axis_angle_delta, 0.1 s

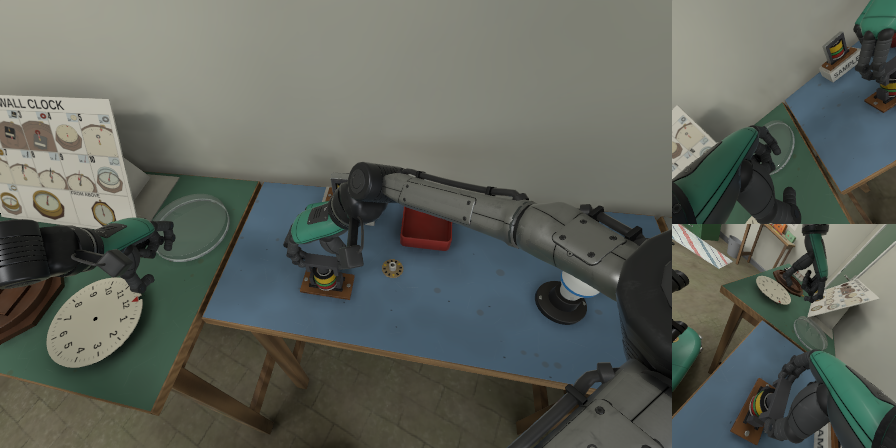R 465 -220 91, 0 0 -100, 30 95 0, 55, tips 15 8 125, 24 78 126, 6 78 125, -10 43 56, -22 42 51. L 470 50 130, -1 0 -100, -96 29 1, 31, tips 16 -15 108, 16 -79 108, 6 -44 75, -10 -40 66, -21 -39 60. Base. Camera 136 -278 617, 61 3 -79, -8 -99 -10

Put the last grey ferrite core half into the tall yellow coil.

right position: 0.0 0.0 -0.1; rotation: -0.16 -0.94 -0.31 0.1; gripper: 4.1; thumb: 0.1 1.7 -0.1; index: -0.1 -0.8 -0.1; middle: 0.0 -0.8 -0.2; ring: 0.0 -0.1 0.0; little: 0.0 0.0 0.0
left position: 0.0 0.0 0.0; gripper: 3.1; thumb: -0.1 0.0 0.0; index: -0.1 0.0 0.1; middle: 0.0 0.0 0.0; ring: 0.0 0.0 0.0; little: 0.0 0.0 0.0
